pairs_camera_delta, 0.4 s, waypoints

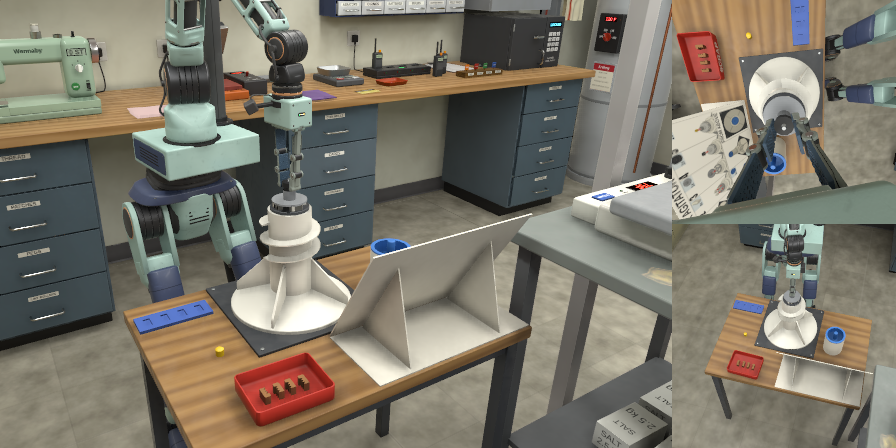R -104 -100 1283, -1 92 40, -66 -31 68, 28. Base. Camera 737, 1 -92 -40

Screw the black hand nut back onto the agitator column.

position x=+0 y=-2 z=+0 rotation rx=-0.7 ry=+47.1 rz=+20.0 grip=-28 | base forward=+0 left=+0 turn_left=+0.0
